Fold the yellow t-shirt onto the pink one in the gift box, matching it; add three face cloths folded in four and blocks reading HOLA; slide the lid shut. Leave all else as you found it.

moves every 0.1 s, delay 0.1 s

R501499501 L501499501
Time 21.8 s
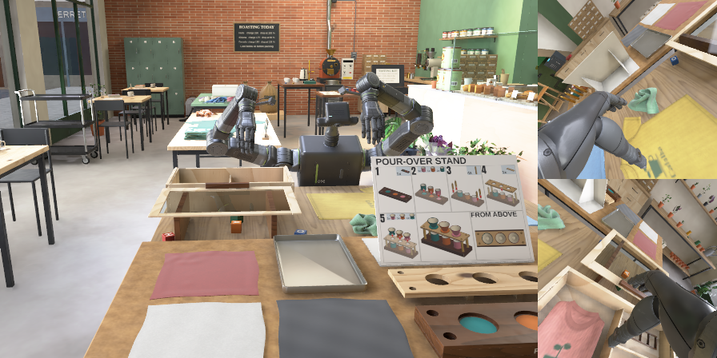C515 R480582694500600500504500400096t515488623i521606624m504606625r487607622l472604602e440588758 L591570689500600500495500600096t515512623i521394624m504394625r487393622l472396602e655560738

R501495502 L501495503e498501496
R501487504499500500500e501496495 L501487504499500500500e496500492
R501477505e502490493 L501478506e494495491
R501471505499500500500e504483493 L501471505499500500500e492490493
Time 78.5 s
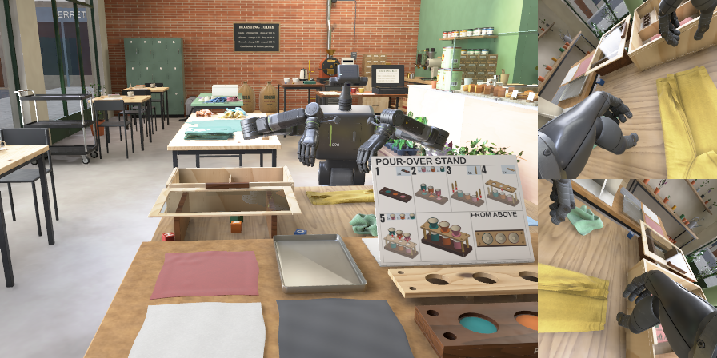C515 R543605732500600500472500404030t515524624i521569625m504569625r487570622l472572609e477575782 L592603701500600500587500549030t515475624i521431626m504431625r487430621l472428609e674582753

R502506506500506500500e501495499 L472504500500517500500
R502507505500506500500e502495498 L471504500500517500500
R502508505500506500500e502495498 L471505500499517500500
R501508504500506500500e503495498 L470506500499517501500
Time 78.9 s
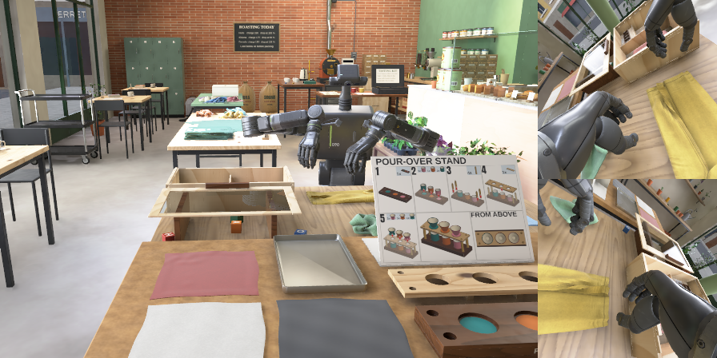C515 R543608734500600500463500407030t515524624i521569625m504569625r487570622l472572609e478573781 L579606701500600500597500525030t515475624i521431626m504431625r487430621l472428609e662583750

R501509504500506500500e501496499 L468509502499517501500
R500514504499506501500e503497498 L466515505500516501500
R500518504499506501500e503501497 L463520507500516501500
R500522503499506501500 L460525508500516501500
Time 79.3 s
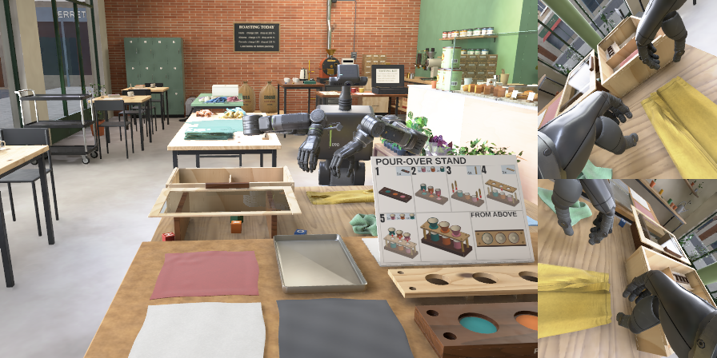C515 R543613735499600499456499410030t515524624i521569625m504569625r487570622l472572609e479572780 L567611702499600500600501505030t515475624i521431626m504431625r487430621l472428609e648585748

R500524503499507500500 L459528509500516501500
R501523502499506501500e503505496 L461527510500515501500
R500521502499505501500e504499497 L465525510500513501500e460502507
R501516501499504501500e504498497 L473519508499510501500e469496506
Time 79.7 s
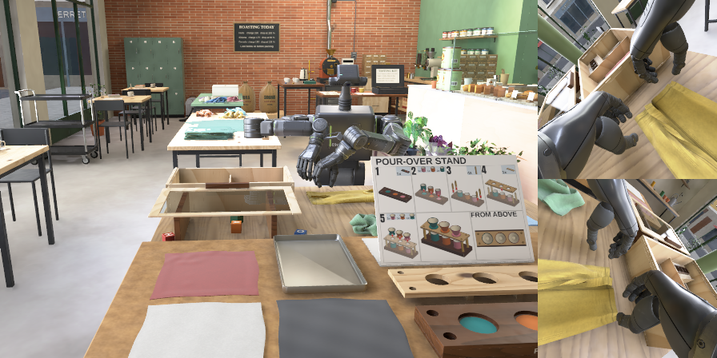C515 R543623735499600498449498414030t515524624i521569625m504569625r487570622l472572609e480574779 L551622705498600501599502485030t515475624i521431626m504431625r487430621l472428609e631588750

R501511501499503500500 L482513506499507501500e477495505
R501505501499502500500 L491506503e487496503
hold
hold
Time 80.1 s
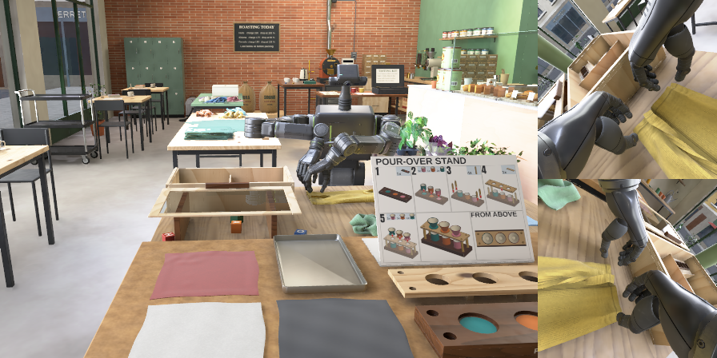C515 R543626736499600497446497416030t515524624i521569625m504569625r487570622l472572609e481575778 L546626706498600501598502478030t515475624i521431626m504431625r487430621l472428609e625586751

hold
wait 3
L502499501
hold
hold
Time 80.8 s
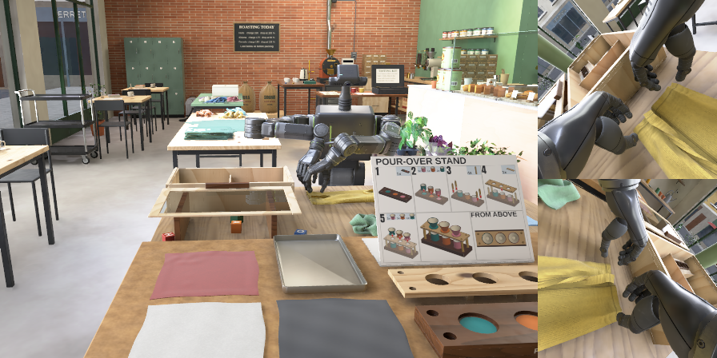C515 R543626736499600497446497416030t515524624i521569625m504569625r487570622l472572609e481575778 L546626706498600501598502479030t515475624i521431626m504431625r487430621l472428609e625586751

hold
R501503501 L502502502
R502507500 L502507502
R502512500 L502512502e502502500
R502515500 L502515502e502501500
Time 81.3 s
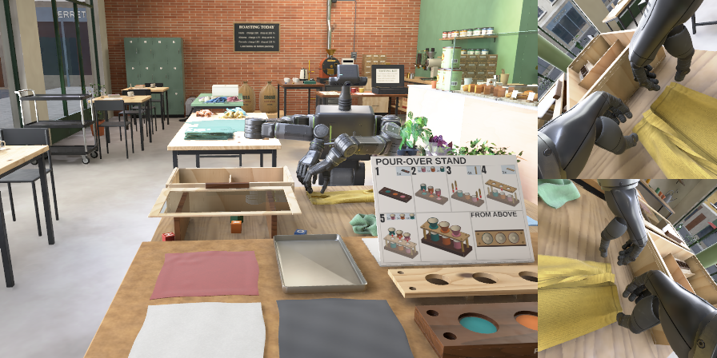C515 R543629735498600497446497416030t515524624i521569625m504569625r487570622l472572609e481576778 L546629706498600501598502478030t515475624i521431626m504431625r487430621l472428609e626587750

R502517501 L503516501e503501500
R502515501500500501500 L503516502e502505500
R502512501 L503512502
R502508500 L502508502
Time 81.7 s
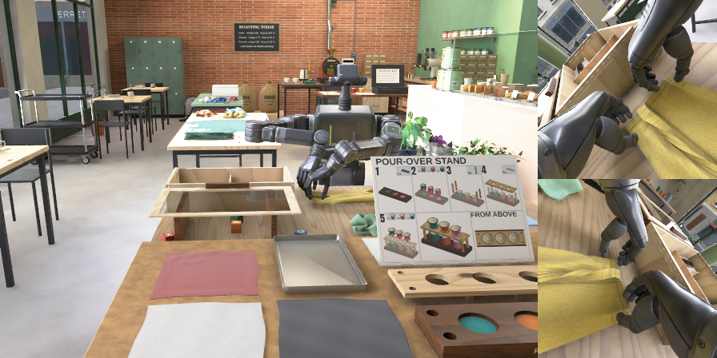C515 R543635735498600497446496416030t515524624i521569625m504569625r487570622l472572609e482579777 L547635707498600501598502479030t515475624i521431626m504431625r487430621l472428609e628588750

hold
R501501501
hold
L501499501
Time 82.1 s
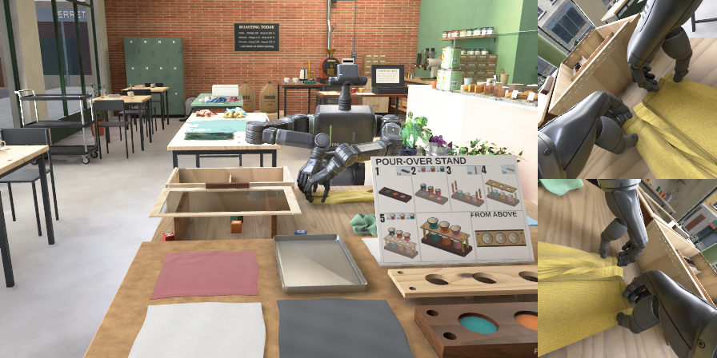C515 R543637735498600497446496416030t515524624i521569625m504569625r487570622l472572609e482580777 L547637707498600501598502479030t515475624i521431626m504431625r487430621l472428609e628589750

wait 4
R502499501
hold
hold
hold
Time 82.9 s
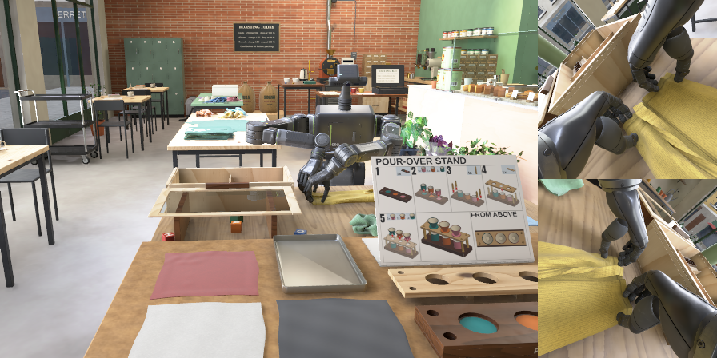C515 R543637735498600497446496416030t515524624i521569625m504569625r487570622l472572609e482580777 L547637707498600501598502479030t515475624i521431626m504431625r487430621l472428609e628589750

hold
R501500500 L501500501
R501501500 L501501501
R501503501 L501502501
R500503501 L501502501
R501503501 L501503501i500500499
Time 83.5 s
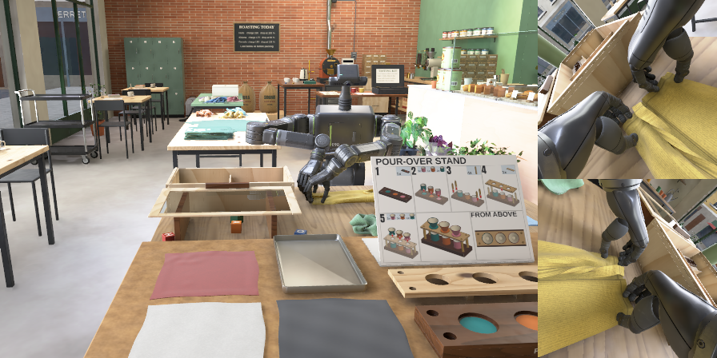C515 R543638735498600497446496416030t515524624i521569625m504569625r487570622l472572609e482580777 L547637707498600501598503479030t515475624i521431626m504431625r487430621l472428609e627589750

hold
hold
Lt500501500
hold
hold
